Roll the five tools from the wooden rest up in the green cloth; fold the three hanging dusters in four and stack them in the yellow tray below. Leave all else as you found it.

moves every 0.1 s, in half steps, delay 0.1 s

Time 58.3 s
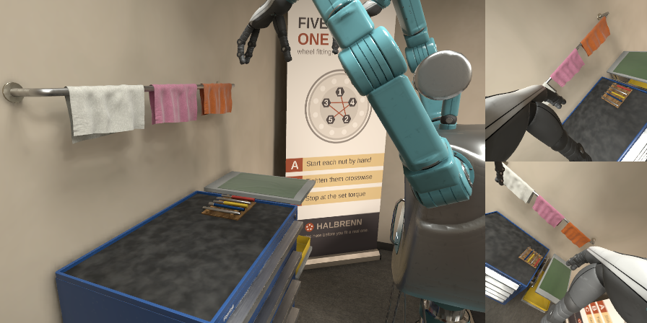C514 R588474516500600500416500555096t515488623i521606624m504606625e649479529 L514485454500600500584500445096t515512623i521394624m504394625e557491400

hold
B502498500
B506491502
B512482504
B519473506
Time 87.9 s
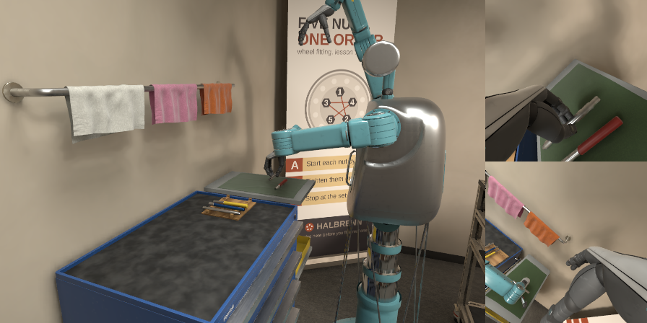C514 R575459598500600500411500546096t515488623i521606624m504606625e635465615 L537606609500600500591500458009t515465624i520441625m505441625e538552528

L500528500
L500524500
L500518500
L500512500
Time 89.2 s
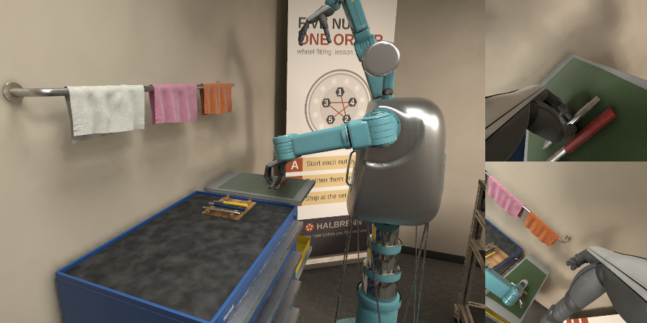C514 R575459598500600500411500546096t515488623i521606624m504606625e635465615 L537614609500600501591500458009t515465624i520441625m505441625e539556528

Lt500501500i500499500m500499500
Lt500501500i500498500m500498500
Lt500501500i500498500m500498500
Lt500502500i500497500m500497500
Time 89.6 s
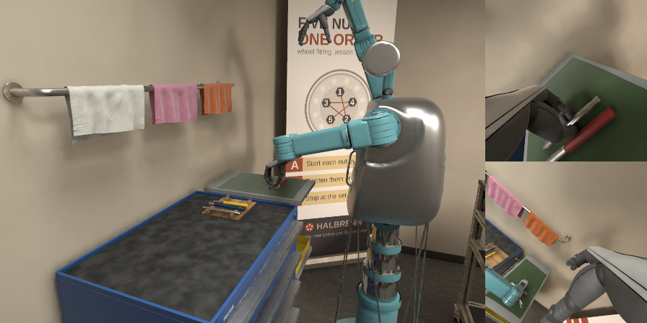C514 R575459598500600500411500546096t515488623i521606624m504606625e635465615 L537614609500600501591500458012t514467624i520440625m504439625e539556528

Lt500504500i500496500m500496500
hold
Lt500504500i500499500
hold
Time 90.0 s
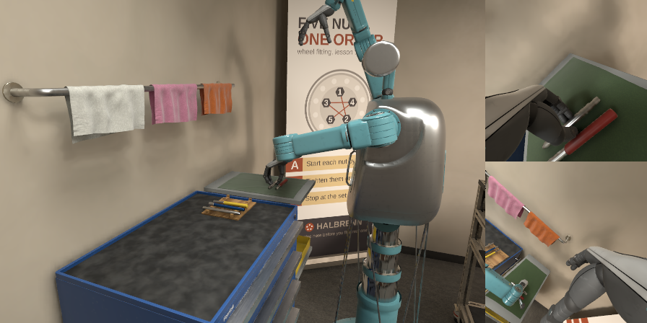C514 R575459598500600500411500546096t515488623i521606624m504606625e635465615 L537614609500600500591500458019t514469624i520436625m504436625e539556528

Lt501502500
hold
L498502501t501500500
L496502502t500499500
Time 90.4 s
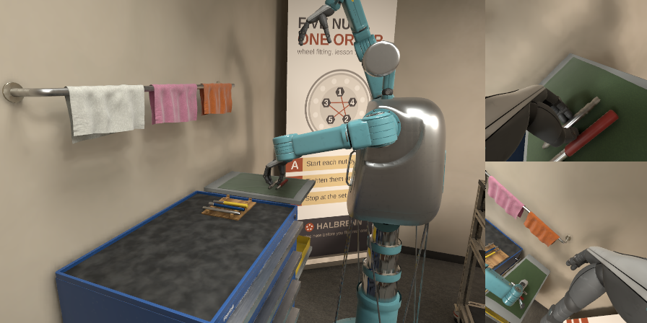C514 R575459598500600500411500546096t515488623i521606624m504606625e635465615 L537614609500600501591500458020t515471624i520437625m504436625e539556528

L496500502i500499500
Lt500499500
hold
Li501499500
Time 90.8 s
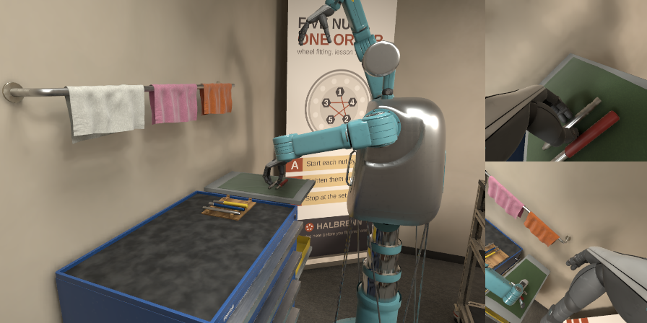C514 R575459598500600500411500546096t515488623i521606624m504606625e635465615 L536614609500600500591500458020t515471624i520436625m504436625e539556528

hold
hold
L500498500
L500494500
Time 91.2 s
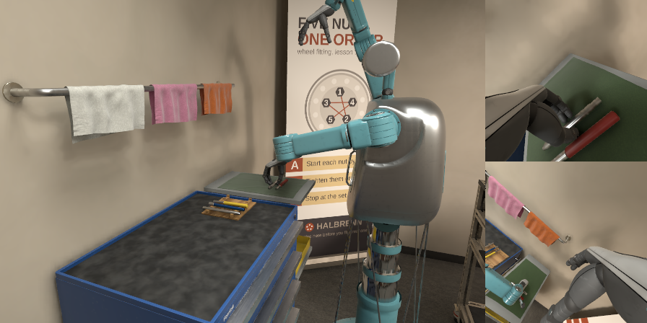C514 R575459598500600500411500546096t515488623i521606624m504606625e635465615 L536614609500600500591500458021t515471624i521436625m504436625e539556528

L498486501
L500480500
L500472500
L498468501
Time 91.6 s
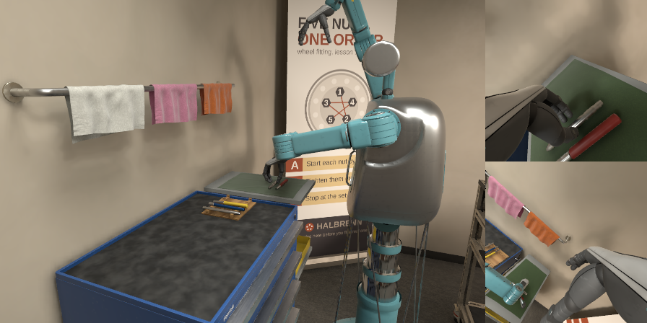C514 R575459598500600500411500546096t515488623i521606624m504606625e635465615 L536610609500600501591500458020t515471624i521436625m504435625e538554528

L497462499
L498460496e492472497
L493464490500506500500
L488468483500510500500
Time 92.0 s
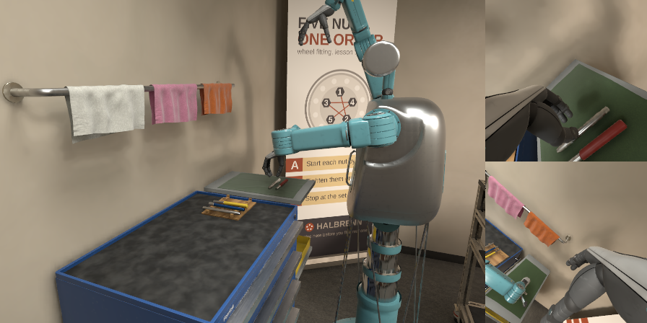C514 R575459598500600500411500546096t515488623i521606624m504606625e635465615 L536602609500600501590500456020t515471624i521436625m504435625e536549527

L482474475500516500500
L477480469500520500500
L471488460500526500500
L468494453500530500500
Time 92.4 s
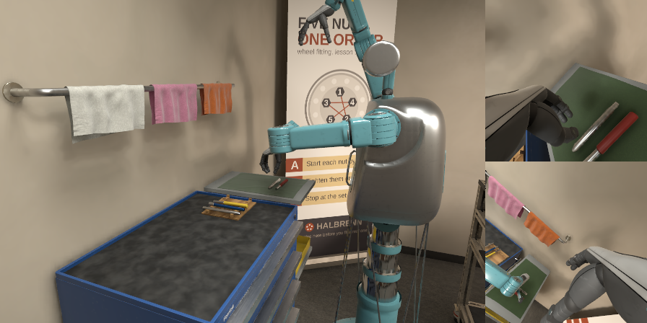C514 R575459598500600500411500546096t515488623i521606624m504606625e635465615 L531598602500600501583501444020t515471624i521436625m504435625e532546517

L463498447500534500500
L461500443499536498500
L461500443499536498500e489488417
L462500445500536500500e493486422
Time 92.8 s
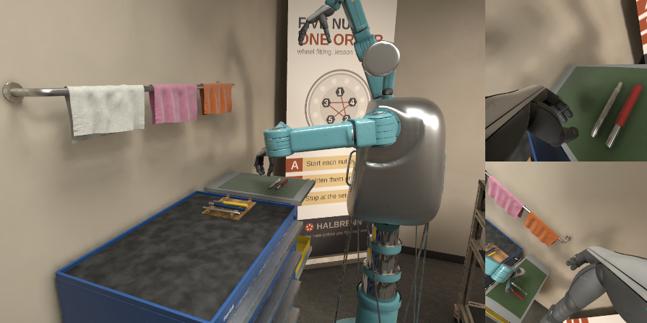C514 R574459598500600500411500546096t515488623i521606624m504606625e635465615 L523597590500600500566500424020t515471624i521436625m504435625e528545499

L461500443500536500500e497486427
L461502443500536500500
L459500444500536500500
L459500444500536500500
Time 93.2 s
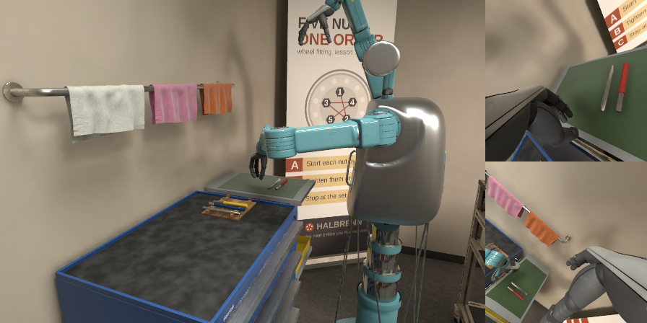C514 R575459598500600500411500546096t515488623i521606624m504606625e635465615 L515597579500600501543500410020t515471624i521436625m504435625e528543484

L459498444500536500500
L461500443498536501500
L462500445498536501500
L462500445500536500500
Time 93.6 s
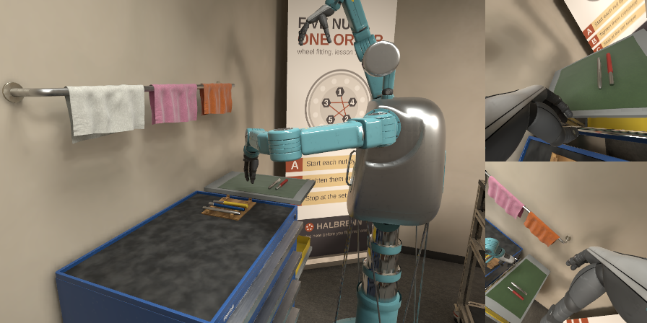C514 R575459598500600500411500546096t515488623i521606624m504606625e635465615 L506597567500600500519500402020t515471624i521436625m504435625e530543474

L461502443500538500500
L461502443500538500500
L462500445498536501500
L462500445498536501500
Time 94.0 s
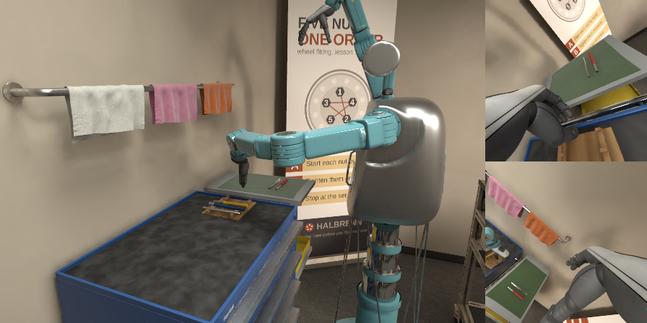C514 R575459598500600500411500546096t515488623i521606624m504606625e635465615 L498597555500600501492501400020t515471624i521436625m504435625e531545471

L463502447498536501500
L464506450500534500500
L469510457500528500500
L475516463498524501500e496502520
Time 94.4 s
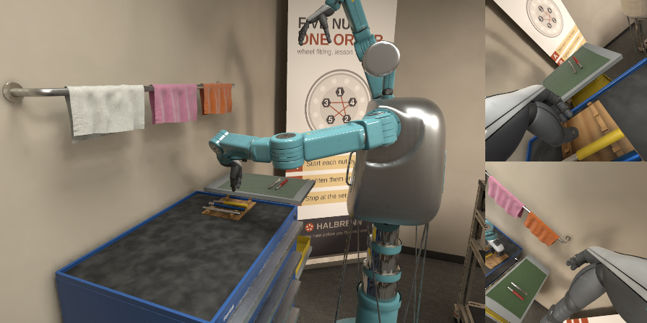C514 R575459598500600500411500546096t515488623i521606624m504606625e635465615 L490598544500600501469501405020t515471624i521436625m504435625e531547474

L481518473498518501500e497498517
L486520480498512501500
L492520488498506501500
L496520495500504500500
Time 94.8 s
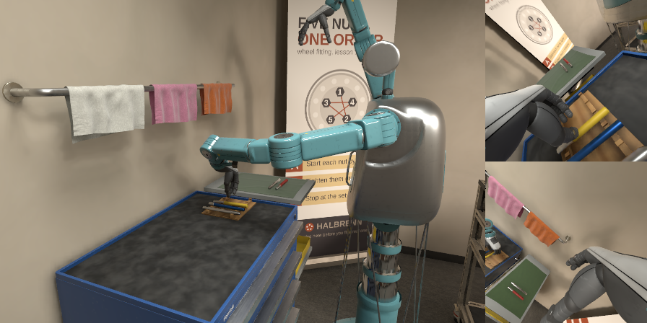C514 R575459598500600500411500546096t515488623i521606624m504606625e635465615 L487602539500600500459500409020t515471624i521436625m504435625e530547477

L497516499500502500500
L500510500
L500504500
hold
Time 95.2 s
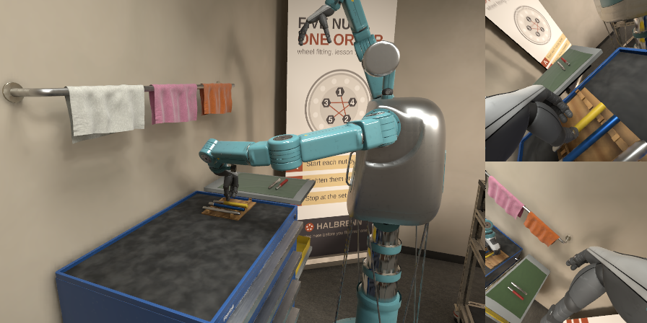C514 R575459598500600500411500546096t515488623i521606624m504606625e635465615 L487605539500600500459500409020t515471624i521436625m504435625e530549477

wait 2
L500504500t500501500
L500508500
L500514500
L500518500
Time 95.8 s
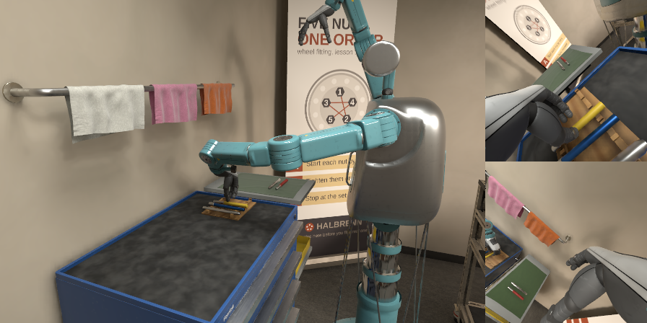C514 R575459598500600500411500546096t515488623i521606624m504606625e635465615 L487606539500600500459500409021t515471624i521436625m504435625e530549478

L500520500
L499520503
L499516503
L501510502
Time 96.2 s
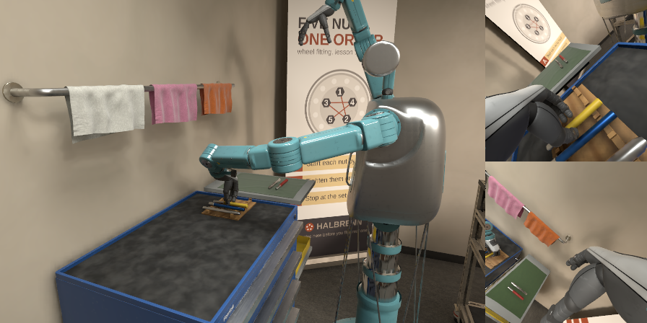C514 R575459598500600500411500546096t515488623i521606624m504606625e635465615 L487610540500600500459500409021t515472624i521436625m504435625e530551479

hold
L499502498
hold
L500500500
